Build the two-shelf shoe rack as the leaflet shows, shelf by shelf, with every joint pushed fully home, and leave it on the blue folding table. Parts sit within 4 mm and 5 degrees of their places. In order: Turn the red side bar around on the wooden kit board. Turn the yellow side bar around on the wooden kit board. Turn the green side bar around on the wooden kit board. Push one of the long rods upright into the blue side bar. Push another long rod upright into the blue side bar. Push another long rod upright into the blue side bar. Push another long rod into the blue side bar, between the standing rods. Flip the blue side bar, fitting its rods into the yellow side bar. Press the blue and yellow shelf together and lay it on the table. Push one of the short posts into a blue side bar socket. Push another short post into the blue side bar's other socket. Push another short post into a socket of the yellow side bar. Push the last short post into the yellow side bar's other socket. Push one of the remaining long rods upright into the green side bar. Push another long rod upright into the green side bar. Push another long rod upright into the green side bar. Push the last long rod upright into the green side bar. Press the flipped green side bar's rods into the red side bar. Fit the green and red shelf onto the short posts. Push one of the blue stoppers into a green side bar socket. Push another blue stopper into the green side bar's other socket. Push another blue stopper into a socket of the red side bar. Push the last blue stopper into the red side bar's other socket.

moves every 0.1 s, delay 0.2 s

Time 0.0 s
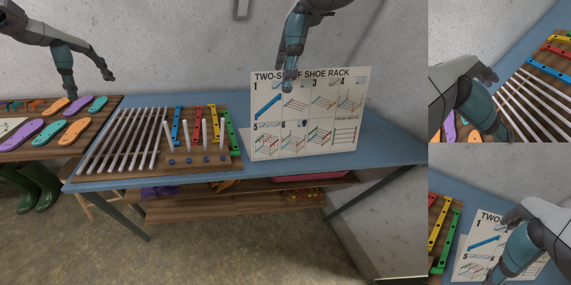C545 R543533345500600500524500597119t521486652i530630654m506630655e638506269 L404547366500600500476500403119t521514652i530370654m506370654e335560271 E514545

hold
R500498500 L500498500
R500494500e499506505 L500494500e498490497
R500489499e497509508 L500489499e496481494
R500485499e497504507 L500484499e496476494
R500481499e496498506 L500481499e497473495
R500475500e495493505 L500475500e496468494
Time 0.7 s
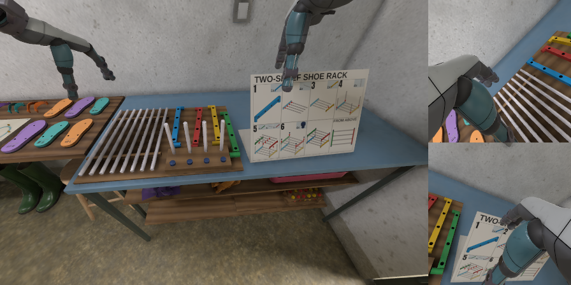C545 R543532346500600500524500597119t521486652i530630654m506630655e637512273 L404547367500600500476500403119t521514652i530370654m506370654e334557271 E514545

R500473500e494491505 L500472500501500500500e496465495
R500476500e495491504 L500476500e497471496
R500481500501500500500e496491503 L500481500e499478497
R500480501e497489502 L500480501e499478498
R500480500e496487502 L500479501e499477498
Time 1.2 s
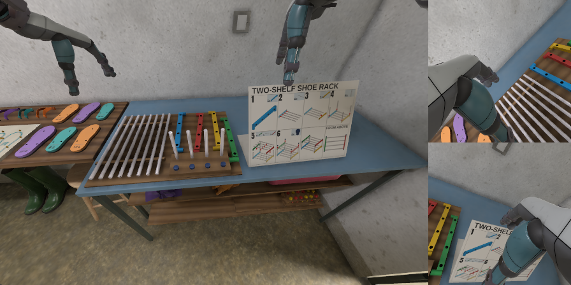C545 R544530348500600500524500597119t521486652i530630654m506630655e636519278 L404545370500600501476501403119t521514652i530370654m506370654e333551271 E514545

R500479500e496486502 L500479500e500478499
R500478500e496485501 L500478500e500479499
R500477500e496484501 L500478500e500478499
R500478499e496484501 L500477500e500478500
R500481499e496486501 L500480500e501483500
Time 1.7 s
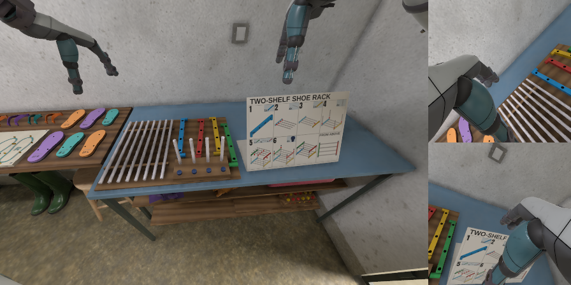C545 R545530351500600501524500597119t521486652i530630654m506630655e634523281 L405545372500600501476501403119t521514652i530370654m506370654e334551273 E514545

R500481500e496486501 L500480500e501483500
R500477501e496483500 L501478500e501481500
R500476500e496482500 L501476500e501480501
R500480499e497485499 L500480500e501482499
R500481499e496485499 L500480500e501482498
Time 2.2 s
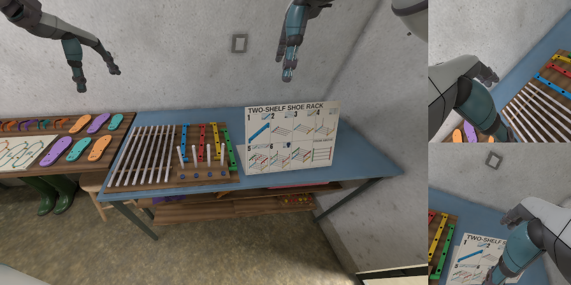C545 R546530354500600501524500597119t521486652i530630654m506630655e633526284 L406545376500600501476501403119t521514652i530370654m506370654e336552277 E514545

R500477500e496482498 L500477500501500500500e501480499
R500478500e495484498 L500478500e501482499
R500481500e495486498 L500481500e502482499
R500480501e495485497 L500480500e502481499
R500483501e494487497 L500482500e502482500
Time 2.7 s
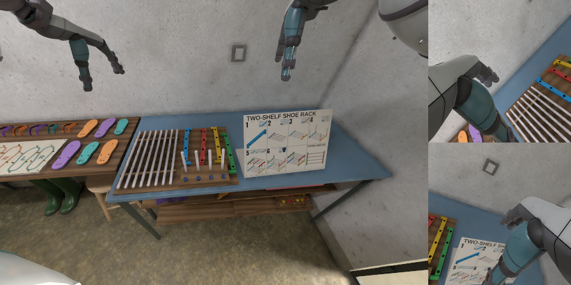C545 R547532359500600501524500597119t521486652i530630654m506630655e632531288 L407547381500600502476502403119t521514652i530370654m506370654e338556282 E514545

R500487500e494491496 L501487500499500500500e502484499
R500493501e495495495 L500492501e502485496
R500499502499500500500e495502498 L500498502499500500500e501492497
R500504501e496507502 L500503501
R500503501
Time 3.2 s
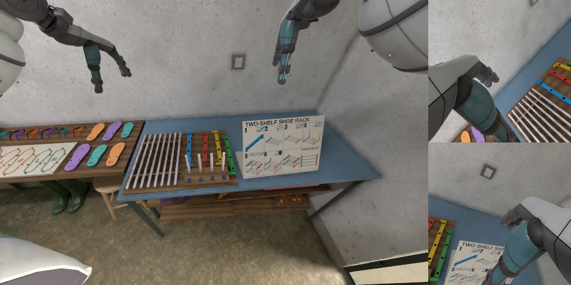C545 R548538366500600500524500597119t521486652i530630654m506630655e631539293 L409553387500600501476501403119t521514652i530370654m506370654e340560288 E514545

hold
hold
hold
B501499502
B506494507
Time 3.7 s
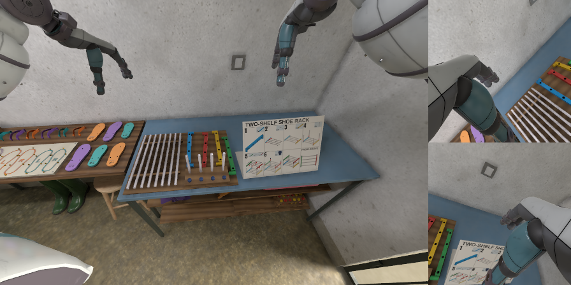C545 R548539366500600499524501597119t521486652i530630654m506630655e631540293 L409553387500600500476500403119t521514652i530370654m506370654e340560287 E514545

B512488513
B518482520
B524477527
B529472533
B532469536
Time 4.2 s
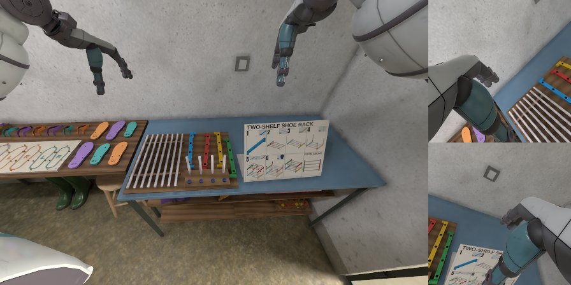C545 R548538366500600500524500597119t521486652i530630654m506630655e631540293 L409553387500600501476501403119t521514652i530370654m506370654e341560287 E514545

B534467538
B536466540
B536467540
B534468539
B531470536
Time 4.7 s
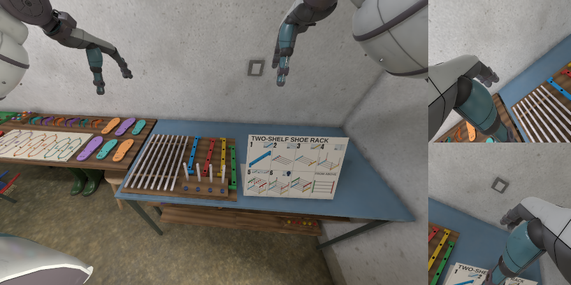C545 R548538366500600499524501597119t521486652i530630654m506630655e630540293 L409553387500600501476501403119t521514652i530370654m506370654e340559287 E514545

B528473531
B523478526
B517483520
B511489513
B505495506
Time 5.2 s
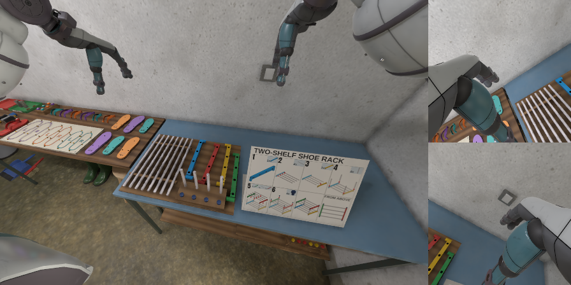C545 R548539366500600499524501597119t521486652i530630654m506630655e630540292 L409553387500600500476500403119t521514652i530370654m506370654e339559287 E514545

hold
hold
hold
hold
hold
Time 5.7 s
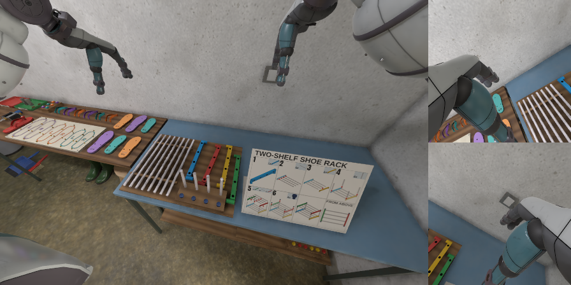C545 R548538366500600500524500597119t521486652i530630654m506630655e631540293 L409553387500600501476501403119t521514652i530370654m506370654e341560287 E514545

hold
R500500500
hold
hold
E499500
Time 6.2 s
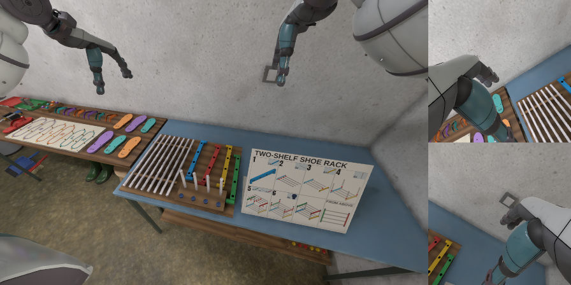C545 R548539366500600499524501597119t521486652i530630654m506630655e631540293 L409553387500600500476500403119t521514652i530370654m506370654e340560287 E514545

E486499
E461497
E435496
E423495
E434496
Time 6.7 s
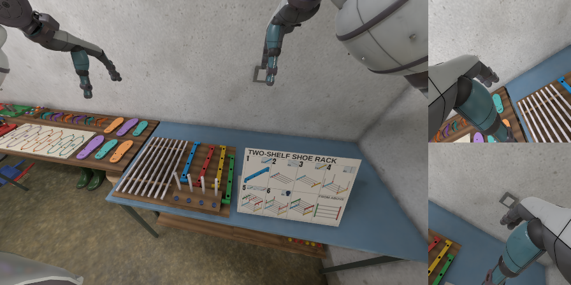C544 R531539371500600499512501599119t521486652i530630654m506630655e622540309 L389553374500600500489500401119t521514652i530370654m506370654e334560266 E506544

hold
hold
hold
hold
hold
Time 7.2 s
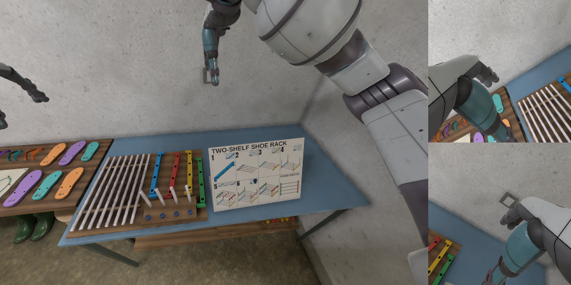C543 R498539374500600499489501599119t521486652i530630654m506630655e601541335 L360554345500600500512500401119t521514652i530370654m506370654e330560227 E493544

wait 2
R502503501501498500500e507499497 L506505501503500500500
R505506502502495501500e516498493 L513511502506500501500
R510509502503492502500e526500488 L522518502510500502500e494476466
R514512503503489502500e530507485 L531523503513500503500e492449453
R518516504504486503500e533516481 L538527502516501503500
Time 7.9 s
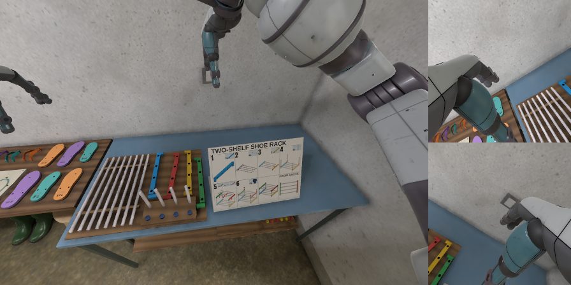C543 R500541375499600502482498598119t521486652i530630654m506630655e607540331 L365558346498600509512509401119t521514652i530370654m506370654e330556219 E493543

R519519505505484504500 L543533503518501502500
R519521507505484504500e534530477 L545537505519502502500
R518521508505484503500e528531478 L544537506519502502500
R518521508505484503500 L542536506518502502500
R518520508505484503500 L541535506518502502500
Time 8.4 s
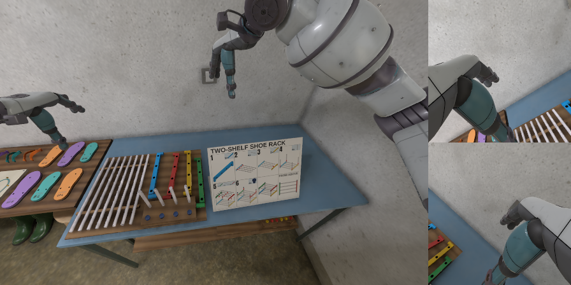C543 R509551378493599510455488589119t521486652i530630654m506630655e623553321 L386575350492591540509540409119t521514652i530370654m506370654e328540208 E493543

R519520507505484504500 L538531506517505502500
R519520506505484504500 L534527506514509500500
R519519506505484503500 L528524506511513499500
R518519506505485503500 L523523507509516498500
R514515506504488503500 L520522508507518498500
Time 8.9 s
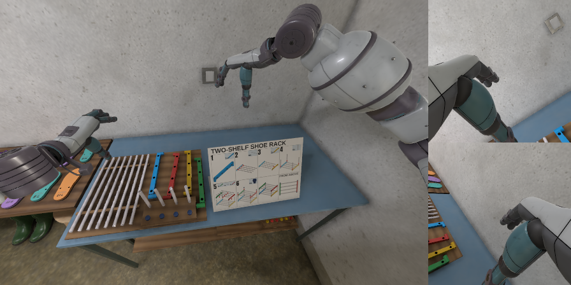C543 R518562382483597516432477569119t521486652i530630654m506630655e638562307 L405590354498577564497564423119t521514652i530370654m506370654e330562211 E493543

R509511504502492502500 L519521508506518498500
R504505503501496501500 L519520508507518497500
R501502501 L519521508507518497500
L519521508507518498500
L520520509507518498500
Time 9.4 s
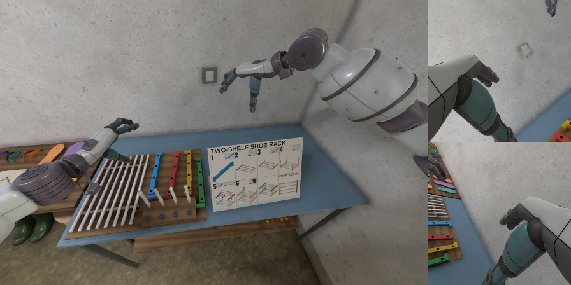C543 R523567384478596517424472558119t521486652i530630654m506630655e642566301 L418601358523568570476574437119t521514652i530370654m506370654e334577210 E493543

L521521510507518497500
L520521510507518497500
L520520510507518497500
L520519510506518498500
L519518509505517499500
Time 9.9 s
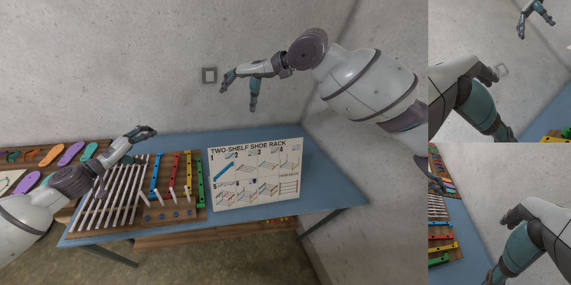C543 R523567384478596517424472559119t521486652i530630654m506630655e642566301 L430612363549557566461582458119t521514652i530370654m506370654e343599216 E493543

L517515508503516501500
L514510506500514505500t500497501i500503501m500504500
L510504504496512510500t500493501i500507501m500507500
L505500502494511513500t500490501i500510501m500510500e486465528
L503498501493510515500t500489500i500511500m500511500e489468526
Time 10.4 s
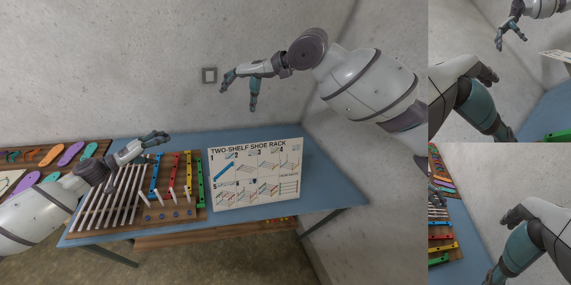C543 R523567384478596517424472559119t521486652i530630654m506630655e642566301 L440619366562559552446580474117t522511653i530374655m506373654e345600232 E493543

L504499500492510516500t500490500i500510500m500511500
L504499501492509516500t500490500i500510500m500511500
L504498502492509515500t500489500i500510500m500511500
L504498501492509515500t500488500i500511500m500511500
L504498501493510515500t500488500i500511500m500511500
